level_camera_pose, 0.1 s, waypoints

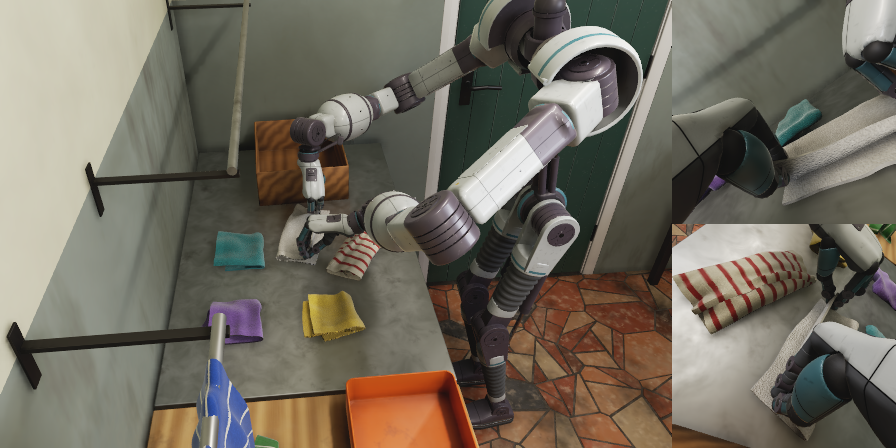R -70 1074 1520, -1 94 35, 0 35 -94, 0, tips 23 45 153, 31 57 153, 6 61 155. L -88 1075 1297, -44 90 0, 90 44 -2, 0, tips 16 -52 152, 26 -64 155, 5 -61 155. Base. Camera 1913, 0 60 80, 100 1 0
R483768630499594535500535406000t500500500i500500500m500500500 L478769574456590500590544498000t500500500i500500500m500500500 B500500500

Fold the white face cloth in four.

R483768630499594535500535406012t499493499i499518502m500519501 L478769574456590500590544498009t506513501i503487500m500484500
